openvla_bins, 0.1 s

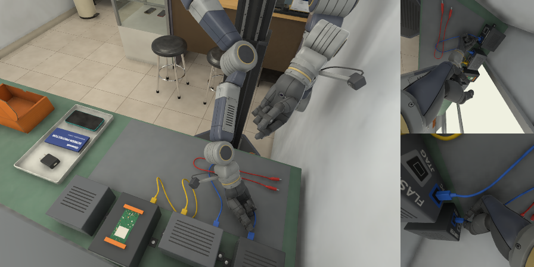R 142 275 632, 44 77 -46, 9 47 88, 0, tips 12 40 123, 16 56 126, 6 44 69, -10 41 61, -22 40 55. L 134 -8 479, -72 57 -39, -2 -58 -82, 8, tips 15 -30 124, 16 -64 125, 6 -44 74, -10 -41 66, -21 -40 59. Base. Camera 706, 3 -62 -78

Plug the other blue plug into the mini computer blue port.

128 129 127 128 128 128 0 128 128 128 128 128 128 128 128 128 128 128 128 128 128 128 128 128 128 128 128 128 22 128 128 128 128 128 128 128 128 128 128 128 128 128 128 128 128 128 128
